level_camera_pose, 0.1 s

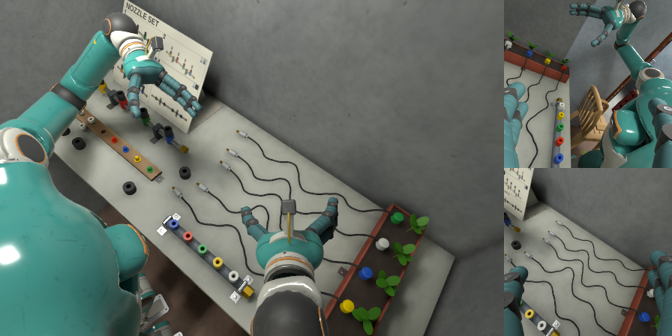R 96 460 210, 16 58 80, 97 -22 -3, 126, tips 0 -75 146, 12 74 147, -12 74 147. L -145 474 443, 54 22 -81, -66 -50 -57, 126, tips 0 75 145, 12 -74 147, -12 -74 147. Base. Camera 850, 6 84 54, 100 -7 0
R524615302516558580597478497126t500500500i500500500m500500500 L464619361554522419434450443126t500500500i500500500m500500500 B500500500

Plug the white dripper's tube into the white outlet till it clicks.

L471619356551511414446426459126
